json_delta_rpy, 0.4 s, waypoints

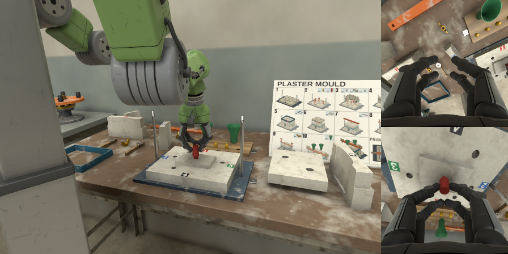R 319 19 94, 14 16 -98, -72 70 1, 15, tips 18 -15 147, 18 16 147, -18 6 144, -18 -8 144. L 383 323 227, 0 0 -100, 0 -100 0, 24, tips 18 20 146, 18 -20 147, -18 -20 147, -18 20 147. Base. Camera -123 -538 371, 58 76 -29, 79 -61 -4

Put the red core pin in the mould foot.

{"right": {"position": {"x": -0.1, "y": 0.4, "z": -0.1}, "grip": 0.16, "thumb": {"thumb_x": 0.0, "thumb_y": -3.2, "thumb_z": 0.3}, "index": {"index_x": 0.0, "index_y": 3.2, "index_z": 0.3}, "middle": {"middle_x": 0.0, "middle_y": 3.0, "middle_z": 0.2}, "ring": {"ring_x": 0.0, "ring_y": -3.5, "ring_z": 0.1}}, "left": {"rotation": {"roll": 0.0, "pitch": -0.1, "yaw": 0.0}, "grip": 0.20, "thumb": {"thumb_x": 0.0, "thumb_y": 0.1, "thumb_z": 0.0}, "index": {"index_x": 0.0, "index_y": -0.9, "index_z": -0.3}, "middle": {"middle_x": 0.0, "middle_y": -0.8, "middle_z": -0.3}, "ring": {"ring_x": 0.0, "ring_y": 0.8, "ring_z": -0.3}}, "base": {"forward": 0.1, "left": 0.0, "turn_left": 0.0}}
